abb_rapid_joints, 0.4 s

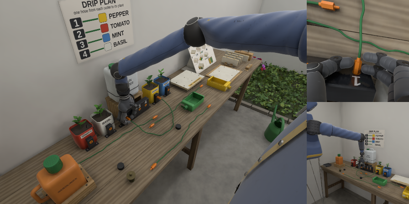R joints 80 14 -115 62 -65 6 38, 878 -96 798, -7 -1 -100, -22 98 0, 17, tips 0 -21 159, 15 19 159, -15 19 160. Torso joints 866. Base. Camera 165 292 1566, 61 -51 -61, -65 -76 -2
MoveAbsJ [80.2,14.1,-115.0,61.6,-64.5,6.4,37.6], vmax, fine, tool0;
g_MoveTo 17.3;
Set_thumb [0.0,-20.7,158.8];
Set_index [15.2,19.5,159.5];
Set_middle [-15.2,18.7,159.6];
Set_torso [865.9];
Set_base [0.0,0.0,0.0];

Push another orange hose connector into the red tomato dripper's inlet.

MoveAbsJ [83.2,16.6,-115.6,67.9,-65.2,6.2,37.3], vmax, fine, tool0;
g_MoveTo 27.9;
Set_thumb [0.0,-25.7,158.8];
Set_index [15.2,24.5,160.5];
Set_middle [-15.2,24.7,160.6];
Set_base [-0.1,0.0,0.0];
